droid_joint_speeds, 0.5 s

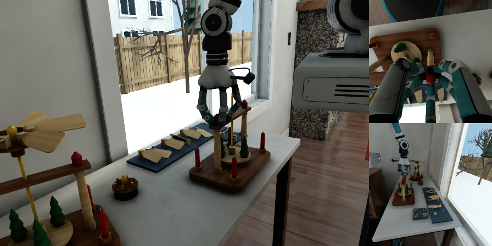R joints -10 12 143 2 24 -12, 371 58 203, 0 1 -100, 94 34 0, 32, tips 0 -24 146, 22 -7 146, 14 19 146, -14 20 146, -22 -7 146. Torso joints 744. Base. Camera 116 718 423, 46 -83 -31, -88 -47 -5

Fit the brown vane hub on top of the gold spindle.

[0.00, -0.13, -0.01, -0.01, 0.14, 0.01, 0.78, 0.000, 0.000, 0.000, 0.000, 0.000, 0.000, 0.000, 0.000, 0.000, 0.002, -0.003, 0.000, 0.000, 0.000, 0.000, 0.000, 0.000, 0.000, 0.000]
